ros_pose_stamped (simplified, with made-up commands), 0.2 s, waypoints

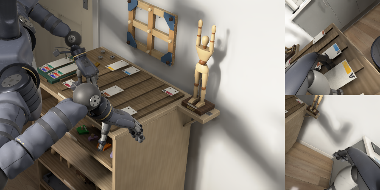R 341 -360 257, 0 0 -100, 94 34 0, 96, tips 15 -12 123, 21 106 124, 4 106 125, -13 107 122, -28 104 102. L 330 325 30, 0 0 -100, -49 87 0, 60, tips 15 -9 125, 24 -84 126, 7 -85 125, -10 -41 66, -22 -39 60. Base. Camera 126 -1453 1109, 21 82 -53, 97 -23 4
right_pose: {position: {x: 0.3409, y: -0.3597, z: 0.2568}, orientation: {x: 0.574, y: 0.819, z: 0.000, w: 0.001}}
right_gripper: {position: 0.0960}
right_thumb: {thumb_x: 0.0150, thumb_y: -0.0120, thumb_z: 0.1231}
right_index: {index_x: 0.0211, index_y: 0.1056, index_z: 0.1242}
right_middle: {middle_x: 0.0040, middle_y: 0.1063, middle_z: 0.1253}
right_ring: {ring_x: -0.0125, ring_y: 0.1067, ring_z: 0.1216}
right_little: {little_x: -0.0282, little_y: 0.1044, little_z: 0.1022}
left_pose: {position: {x: 0.3300, y: 0.3248, z: 0.0297}, orientation: {x: -0.252, y: 0.968, z: -0.002, w: 0.000}}
left_gripper: {position: 0.0602}
left_thumb: {thumb_x: 0.0154, thumb_y: -0.0092, thumb_z: 0.1246}
left_index: {index_x: 0.0243, index_y: -0.0840, index_z: 0.1257}
left_middle: {middle_x: 0.0067, middle_y: -0.0848, middle_z: 0.1252}
left_ring: {ring_x: -0.0099, ring_y: -0.0407, ring_z: 0.0655}
left_little: {little_x: -0.0217, little_y: -0.0390, little_z: 0.0597}
base: {forward: 0.0000, left: 0.0000, turn_left: 0.000}

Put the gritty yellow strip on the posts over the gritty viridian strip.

right_pose: {position: {x: 0.3410, y: -0.3597, z: 0.2567}, orientation: {x: 0.574, y: 0.819, z: 0.000, w: 0.001}}
left_pose: {position: {x: 0.3300, y: 0.3249, z: 0.0298}, orientation: {x: -0.252, y: 0.968, z: -0.001, w: 0.000}}
left_gripper: {position: 0.0514}
left_thumb: {thumb_x: 0.0154, thumb_y: -0.0142, thumb_z: 0.1246}
left_index: {index_x: 0.0233, index_y: -0.0800, index_z: 0.1257}
left_middle: {middle_x: 0.0067, middle_y: -0.0798, middle_z: 0.1252}
left_ring: {ring_x: -0.0099, ring_y: -0.0407, ring_z: 0.0651}
left_little: {little_x: -0.0209, little_y: -0.0389, little_z: 0.0593}
